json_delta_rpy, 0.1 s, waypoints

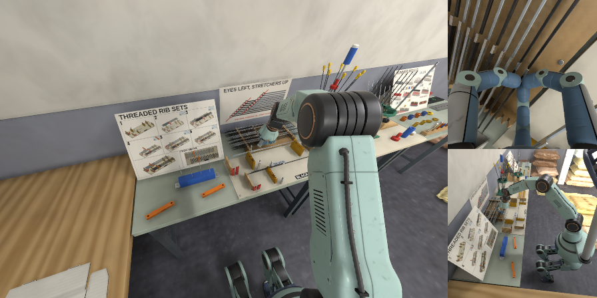R 604 -209 19, 30 0 -95, -95 -2 -30, 2, tips 0 -11 131, 7 4 133, -6 5 133. Base. Head -18 45. Camera 86 185 586, 67 -22 -71, -31 -95 0

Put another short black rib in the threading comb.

{"arm": {"position": {"x": -0.3, "y": -0.4, "z": 8.3}, "rotation": {"roll": 0.2, "pitch": 0.2, "yaw": 0.1}, "grip": 0.00, "thumb": {"thumb_x": 0.0, "thumb_y": 2.5, "thumb_z": -1.1}, "index": {"index_x": -3.5, "index_y": -2.7, "index_z": -2.9}, "middle": {"middle_x": 3.7, "middle_y": -4.2, "middle_z": -3.8}}, "base": {"forward": -0.6, "left": -0.6, "turn_left": 0.0}, "head": {"pan": 0.9, "tilt": 0.0}}
